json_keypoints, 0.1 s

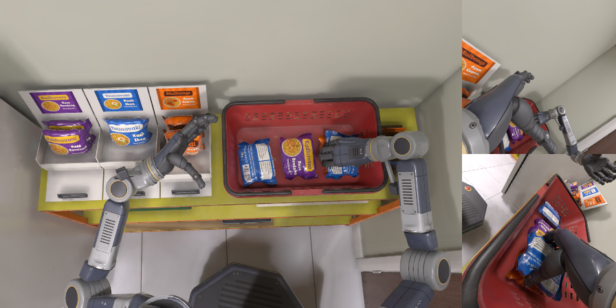R 577 -134 890, 15 4 -99, -26 97 0, 79, tips 15 -5 125, 21 90 125, 4 89 125, -12 88 121, -27 89 109. L 471 206 1109, 3 -99 14, -99 -5 -15, 96, tips 15 33 110, 21 -126 110, 4 -127 112, -12 -127 108, -30 -122 87. Base. Camera 221 106 2061, 26 5 -96, 21 -98 0
{"right": {"points": [558.1, -138.5, 1008.3, 589.5, -181.9, 890.0, 563.9, -85.9, 889.7], "thumb": [15.4, -4.8, 125.2], "index": [20.7, 89.7, 125.4], "middle": [4.2, 89.4, 125.3], "ring": [-12.5, 87.9, 121.3], "little": [-27.4, 88.9, 109.0]}, "left": {"points": [466.9, 324.9, 1091.4, 413.2, 203.3, 1100.3, 527.8, 209.2, 1117.1], "thumb": [14.9, 32.9, 109.8], "index": [21.1, -126.2, 110.3], "middle": [4.4, -126.6, 111.8], "ring": [-12.3, -126.8, 108.0], "little": [-29.6, -122.0, 87.2]}, "base": [0.0, 0.0, 0.000]}

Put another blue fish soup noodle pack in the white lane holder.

{"right": {"points": [558.3, -138.5, 1009.4, 587.4, -173.8, 891.0, 566.1, -93.6, 890.9], "thumb": [15.4, 6.2, 127.2], "index": [20.7, 82.7, 125.4], "middle": [4.2, 87.4, 125.3], "ring": [-12.5, 84.9, 121.3], "little": [-27.4, 86.9, 108.9]}, "left": {"points": [466.9, 325.0, 1091.4, 413.2, 203.3, 1100.3, 527.8, 209.3, 1117.1], "thumb": [14.8, 32.9, 109.8], "index": [21.1, -125.7, 110.8], "middle": [4.4, -126.8, 111.8], "ring": [-12.2, -126.9, 107.9], "little": [-29.3, -121.5, 87.9]}}
